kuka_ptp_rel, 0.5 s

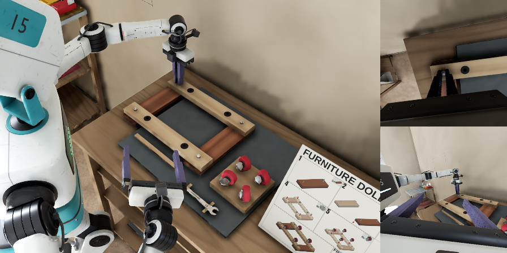R joints 11 57 -8 133 -55 47 -33, 353 -68 255, 15 99 -7, 94 -16 -29, 128. L joints 87 47 -84 54 -94 91 34, 575 438 58, 0 0 -100, 46 -89 0, 12. Torso joints 297. Base. Camera 247 -741 1076, 21 65 -73, 95 -30 1

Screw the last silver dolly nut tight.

L: PTP_REL {A1 -0.06, A2 0.05, A3 0.07, A4 0.05, A5 0.04, A6 -0.07, A7 -57.86}
L: GRIP(8.4)
